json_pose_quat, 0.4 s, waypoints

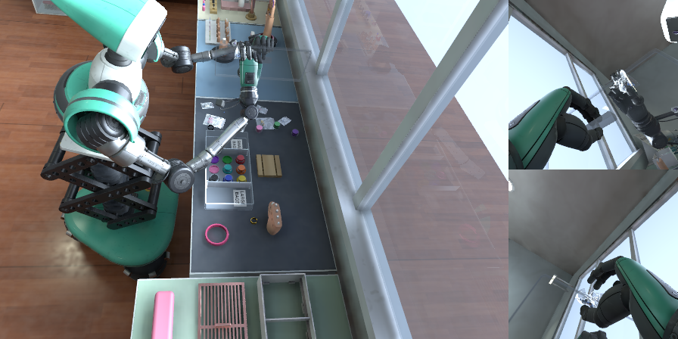R 462 187 1089, -15 98 10, 2 -10 99, 37, tips 15 20 124, 24 74 126, 6 70 126, -10 40 66, -22 40 59. L 540 256 1019, 12 -98 -16, -3 16 -99, 7, tips 15 -34 124, 24 -56 125, 7 -57 125, -10 -42 56, -22 -42 51. Base. Camera 401 -926 1827, 11 62 -78, 99 0 14
{"right": {"position": [0.462, 0.187, 1.089], "rotation": [0.059, 0.047, -0.668, -0.741], "gripper": 0.037, "thumb": [0.015, 0.020, 0.124], "index": [0.024, 0.074, 0.126], "middle": [0.006, 0.070, 0.126], "ring": [-0.010, 0.040, 0.066], "little": [-0.022, 0.040, 0.059]}, "left": {"position": [0.540, 0.256, 1.019], "rotation": [0.034, -0.051, 0.760, -0.647], "gripper": 0.007, "thumb": [0.015, -0.034, 0.124], "index": [0.024, -0.056, 0.125], "middle": [0.007, -0.057, 0.125], "ring": [-0.010, -0.042, 0.056], "little": [-0.022, -0.042, 0.051]}, "base": [0.000, 0.000, 0.000]}

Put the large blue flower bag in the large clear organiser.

{"right": {"position": [0.463, 0.188, 1.083], "gripper": 0.022, "thumb": [0.015, 0.026, 0.124], "index": [0.024, 0.063, 0.126], "middle": [0.006, 0.061, 0.126], "ring": [-0.010, 0.041, 0.066], "little": [-0.021, 0.040, 0.059]}, "left": {"gripper": 0.000, "thumb": [0.018, -0.052, 0.118], "index": [0.022, -0.048, 0.122], "middle": [0.006, -0.051, 0.123], "little": [-0.021, -0.041, 0.051]}}
